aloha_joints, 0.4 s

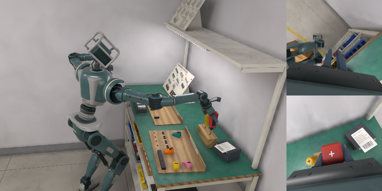R joints 119 78 -118 57 -93 59 -166, 491 -733 197, 48 -32 -82, -57 -82 -1, 42. L joints 134 82 -120 130 -77 97 -45, 318 329 181, 0 0 -100, 100 -3 0, 16. Torso joints 340. Base. Camera -811 -1461 997, 60 68 -42, 76 -65 5
[2.335, 1.432, -2.096, 2.262, -1.343, 1.685, -0.784, 0.14, 2.086, 1.368, -2.064, 0.987, -1.625, 1.034, -2.901, 0.38, 0.340, 0.000, 0.000, 0.000]

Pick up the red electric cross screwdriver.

[2.337, 1.432, -2.096, 2.262, -1.342, 1.686, -0.784, 0.14, 2.221, 1.303, -2.132, 0.977, -1.735, 1.160, -2.683, 0.29, 0.340, 0.000, 0.000, 0.000]
